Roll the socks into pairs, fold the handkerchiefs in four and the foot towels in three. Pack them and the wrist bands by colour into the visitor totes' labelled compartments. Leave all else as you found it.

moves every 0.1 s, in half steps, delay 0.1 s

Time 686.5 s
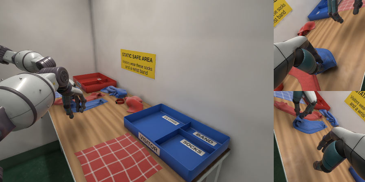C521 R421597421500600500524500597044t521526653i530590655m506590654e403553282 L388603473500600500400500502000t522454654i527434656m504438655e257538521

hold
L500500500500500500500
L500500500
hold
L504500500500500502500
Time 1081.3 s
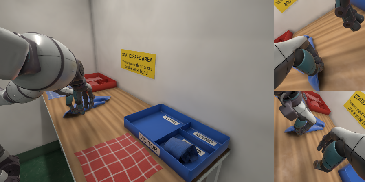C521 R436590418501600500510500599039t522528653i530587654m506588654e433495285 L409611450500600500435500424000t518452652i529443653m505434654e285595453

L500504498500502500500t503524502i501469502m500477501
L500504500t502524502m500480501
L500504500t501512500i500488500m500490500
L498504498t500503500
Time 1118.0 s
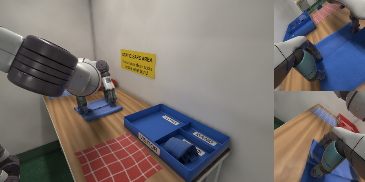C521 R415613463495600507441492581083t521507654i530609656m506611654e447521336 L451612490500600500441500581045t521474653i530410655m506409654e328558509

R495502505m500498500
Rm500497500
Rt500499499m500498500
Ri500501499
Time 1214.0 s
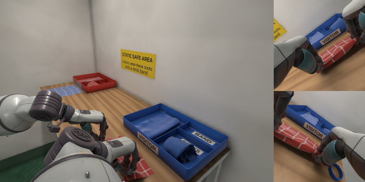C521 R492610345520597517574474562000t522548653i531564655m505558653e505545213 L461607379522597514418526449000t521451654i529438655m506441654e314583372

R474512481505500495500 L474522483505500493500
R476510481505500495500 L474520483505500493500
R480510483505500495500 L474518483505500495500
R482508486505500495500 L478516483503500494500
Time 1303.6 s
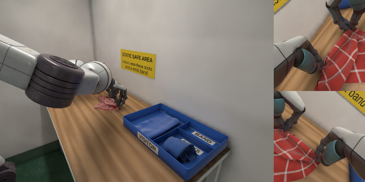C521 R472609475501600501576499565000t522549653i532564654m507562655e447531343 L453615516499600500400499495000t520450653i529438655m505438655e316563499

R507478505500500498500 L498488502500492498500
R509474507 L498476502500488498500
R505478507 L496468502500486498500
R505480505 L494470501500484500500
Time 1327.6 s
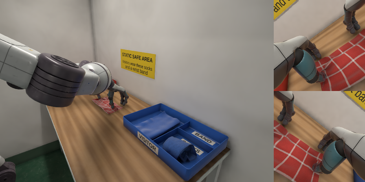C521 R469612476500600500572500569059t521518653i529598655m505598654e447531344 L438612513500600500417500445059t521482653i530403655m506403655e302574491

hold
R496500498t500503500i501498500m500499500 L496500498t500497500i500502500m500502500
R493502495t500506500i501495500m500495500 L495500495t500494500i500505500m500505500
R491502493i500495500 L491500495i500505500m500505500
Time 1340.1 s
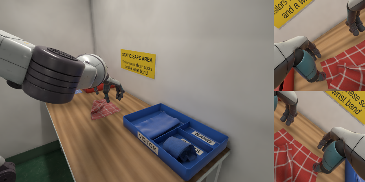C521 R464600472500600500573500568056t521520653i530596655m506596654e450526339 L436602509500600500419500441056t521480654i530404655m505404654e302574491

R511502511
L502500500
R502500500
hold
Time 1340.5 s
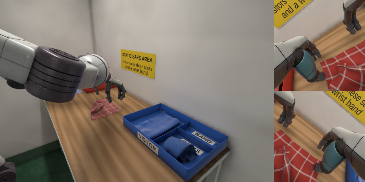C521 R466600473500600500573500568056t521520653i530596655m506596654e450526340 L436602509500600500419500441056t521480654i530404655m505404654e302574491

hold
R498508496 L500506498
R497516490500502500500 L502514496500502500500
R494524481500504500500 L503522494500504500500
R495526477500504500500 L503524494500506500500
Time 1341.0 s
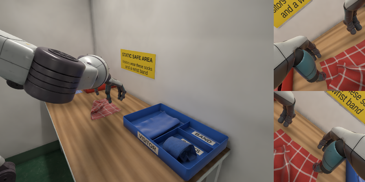C521 R465602472500600500574500567056t521520653i530596655m506596654e449528339 L436604509500600500418500442056t521480654i530404655m505404654e302574490

R495530477500504500500 L503526494500506500500
R494532481500504500500 L502528496500506500500
R494534483498504500500e495510493 L502528496
R497532488e497508496 L502526498500504500500
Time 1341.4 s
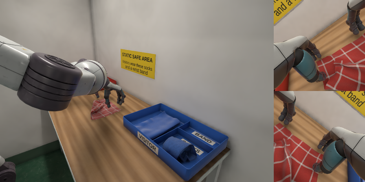C521 R464609468500600500576500565056t521520653i530596655m506596654e448531336 L437610507500600500416500446056t521480654i530404655m505404654e301575489

R501526494500502500500e496508498 L502520498
R498522496 L502514500
hold
R500504500 L500502500
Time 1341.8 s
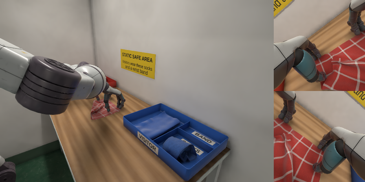C521 R464614466500600500577500564056t521520653i530596655m506596654e447532336 L437613507500600500415500447056t521480654i530404655m505404654e301575489

hold
hold
hold
hold
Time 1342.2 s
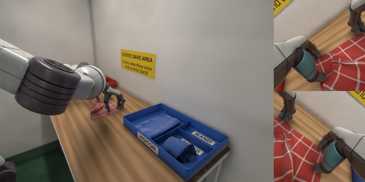C521 R464614466500600500577500564056t521520653i530596655m506596654e447532336 L437614507500600500415500447056t521480654i530404655m505404654e301576489

L500502500
R498504500 L500504500
R498506500 L500506500
R500508500 L500506500
R500506500 L500506500
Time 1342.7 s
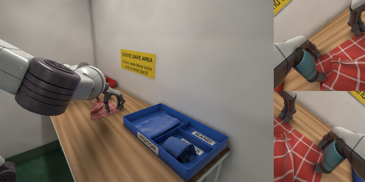C521 R464614466500600500577500564056t521520653i530596655m506596654e447533336 L437615507500600500415500447056t521480654i530404655m505404654e301576489

R500506500 L500506500
L500506500
L500508500
hold
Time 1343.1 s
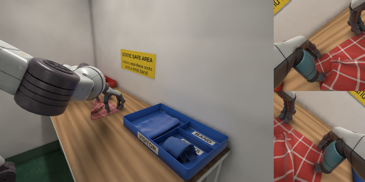C521 R464614466500600500577499564056t521520653i530596655m506596654e446533336 L437615507500600500415500447056t521480654i530404655m505404654e301576488

hold
R500506500t500503500i500497500m500497500 L500506500500500500500t500496500i500504500m500503501
R498506498t500505500i500495500m500495500 L496506498t500495500i500505500m500505500
R497506496 L494506497t500495500i500505500
R495506495t500505500i500495500m500495500 L494506497t500495500i500505500m500505500
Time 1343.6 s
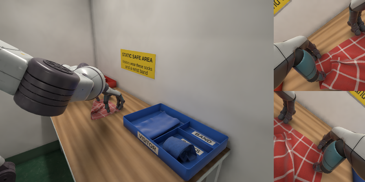C521 R463614466500600500577500564049t521523653i530593655m506592654e446533336 L437615507500600500415500447048t521477654i530408655m505408654e300576488

R497504496t500504500i500495500m500495500 L496504498t500495500i500505500m500505500
R497504496t501504500i500495500m500495500 L496504498t500495500i500505500m500505500
R497504496t501504500i500495500m500495500 L494504497t501495500i500506500m500505500
R497504496t501504500i500495500m500495500 L494504497t501494500i500506500m500505500
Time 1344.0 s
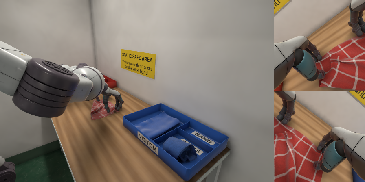C521 R462614465500600500577500564039t521528653i530588654m506586654e446533335 L436615506500600500415500447038t521472654i530414655m505414654e299577488

R497504494t500504500i500495500m500495500 L494506497t501494500i500506500m500505500
R495506493t500504500i500495500m500495500 L494506497t501494500i500506500m500505500
R495506495t500504500i500495500m500495500 L494506497t501494500i500506500m500505500
R495506495t500504500i500495500m500495500 L494506497t500494500i500506500m500505500
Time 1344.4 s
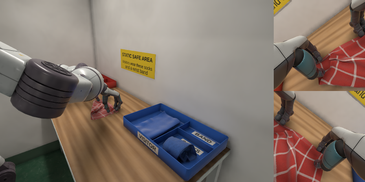C521 R461614464500600500577500564027t521533653i530581654m506579654e446533334 L434615505500600500415500447025t521466654i530422655m506421654e298577488

R497506496t500504500i500495500m500495500 L494506497t501494500i500506500m500505500
R497506494t500504500i500495500m500495500 L494506497t501493500i500506500m500505500
R495506493t500504500i500495500m500495500 L494506499t501493500i500506500m500505500
R495508493t500504500i500495500m500495500 L494506497t500493499i500506499m500505500
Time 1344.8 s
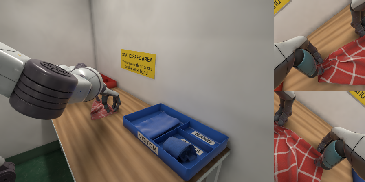C521 R460614463500600500577500564015t521538653i530575654m506573654e446534333 L433615504500600500415500447012t521460654i530429655m506427655e297577488

R495508495t500504500i500495500m500495500 L494506497t500492499i500507499m500505500
R495508495t500504500i500495500m500495500 L494506497t500493499i500506500m500505500
R495506495t500504500i500495500m500495500 L494506497i500505500m500505500
R495508493t500504500i500495500m500495500 L494506497t500495500i500505499m500505500
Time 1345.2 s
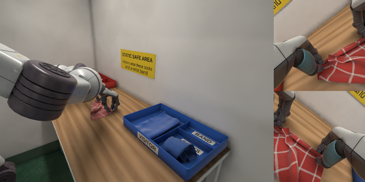C521 R459614462500600500577500564004t521544653i530569655m506567655e446534332 L432615504500600500415501447000t521453653i530435655m506433655e295577487

Rt500504500i500495500m500495500 L494506497t500495500m500506500
R498506496t500504500i500495500m500495500 Lt501494498i500506498m500502499
Rt500505500i500499500 L498508500t502481493i499515494m501507496
Rt500506499i500500499 Lt504470488i498522491m501510495
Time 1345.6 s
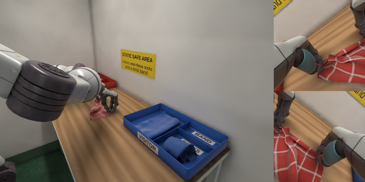C521 R458614462500600500577500564000t521545654i530566656m506562655e446534331 L432615503501600500415501447000t521453654i530437655m506436655e295578487

Rt500508498i500493498m500497499 Lt504466485i498524489m501512494
Rt502519493i499484495m501493496
Rt503530487i499477491m501490494
Rt504533485i498476489m501490494
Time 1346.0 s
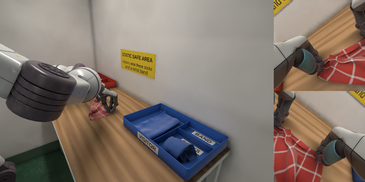C521 R458614462500600500577500564000t521547654i528564655m506560654e446534331 L432615503501600500415501447000t520452654i530439654m505438654e295578487

hold
Rt505533486
hold
L498506504
R500502500 L498502502
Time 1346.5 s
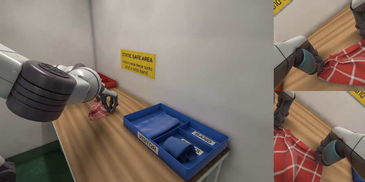C521 R458614462500600500577500564000t522548653i532564655m505558653e446534331 L432615503501600500415501447000t520452653i530439654m505438654e295578487

R500496500 L496496502
R502486500 L496486500
R502476498 L496476498
R500474498 L496472498
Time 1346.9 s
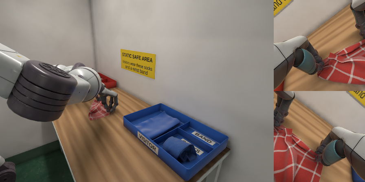C521 R458612462500600500577500564000t522548653i532564655m505558653e446533331 L431613503500600500415500447000t520451653i530440654m505438654e295577488

R496476498 L497476496500500502500
R496476500 L497476496
R500476500 L496476498
R500484500498500502500 L496482498
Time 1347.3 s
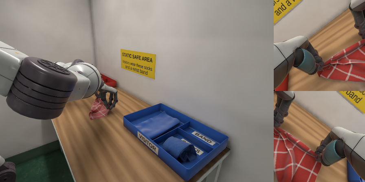C521 R458607462500600500577500564000t522548653i532564655m505558653e447531330 L430607502500600500415500447000t520451653i530441654m505438654e295577489

R498490500 L498488498
R498494500
hold
R500502500
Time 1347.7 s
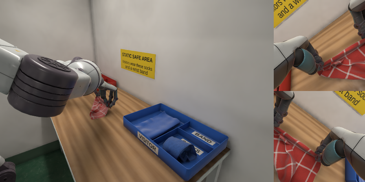C521 R458604462500600499577501564000t522548653i532564655m505558653e448530330 L430604502500600500415500447000t520450653i530441654m505438654e295576489

hold
hold
hold
hold
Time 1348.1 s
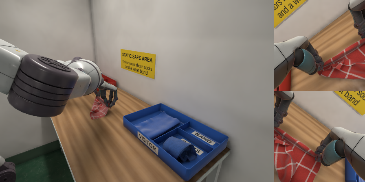C521 R458604462500600499577501564000t522548653i532564655m505558653e448530330 L430604502500600500415500447000t520450653i530441654m505438654e295576489

R498504500 L498502500
hold
hold
hold
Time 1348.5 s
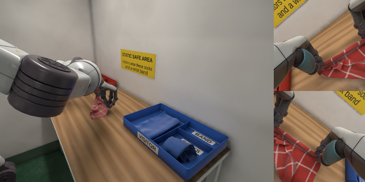C521 R458605462500600499577501564000t522548653i532564655m505558653e447530330 L430605502500600500415500447000t520450653i530441654m505438654e295576489

hold
hold
hold
hold
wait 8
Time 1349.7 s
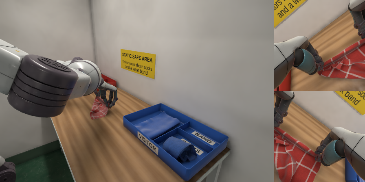C521 R458605462500600499577501564000t522548653i532564655m505558653e447530330 L430605502500600500415500447000t520450653i530441654m505438654e295576489

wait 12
R500488500e504488498 L498490498
R498476500e506484497 L497478496
R498464500502500498500e509482495 L495464495
R494464497 L493462495
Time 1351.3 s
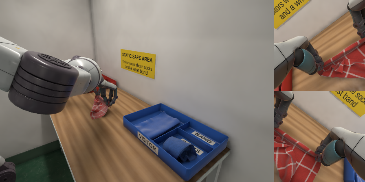C521 R457601462500600500577500564000t522548653i532564655m505558653e448528330 L429601501500600500415500447000t520450653i530441654m505438654e295576490

R496454500 L495456495
R498446500 L495450495
R494450497 L493452495
R495452495 L493454495
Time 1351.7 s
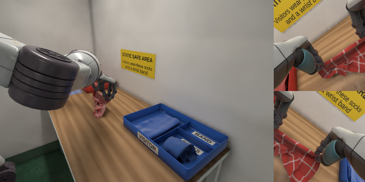C521 R456591461500600500577500564000t522548653i532564655m505558653e450525329 L428591500500600500415500447000t520450653i530441654m505438654e297575492

R495450495 L495450495
R495452495e509474495 L495450495e512486516
R493452495e510474497 L495452495
R495448495e508474497 L495452495
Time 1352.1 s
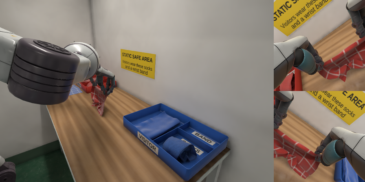C521 R455580460501600501577499564000t522548653i532564655m505558653e452520328 L426580499500600501415500447000t520450653i530441654m505438654e299572494

R493452495e508480497 L493454493
R495450495e508478497 L495448495
R493452495 L495452495
R493450495 L495452495
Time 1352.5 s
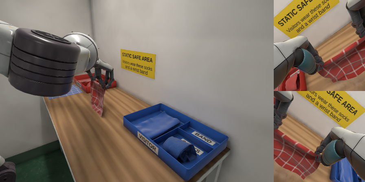C521 R453570459500600500577499564000t522548653i532564655m505558653e453516327 L425571498500600500415500447000t520450653i530441654m505438654e302570496

R492456497 L495456495
R494460497 L494462497
R496470498 L496470498
R496478498 L496478498
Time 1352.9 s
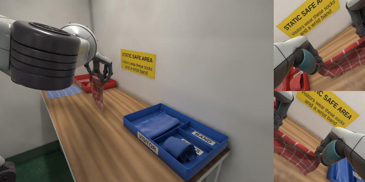C521 R452561458500600500577500564000t522548653i532564655m505558653e454513327 L424562497500600500415500447000t520450653i530441654m505438654e305568498

L500488498
R500494500
L500500500
hold
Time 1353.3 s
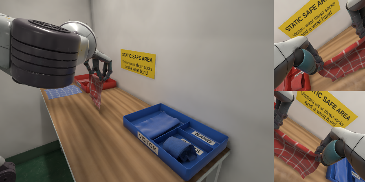C521 R452560458500600500577500564000t522548653i532564655m505558653e455512327 L424561497500600500415500447000t520450653i530441654m505438654e306568498

R500500500
hold
R502500500 L502500502
R504498502
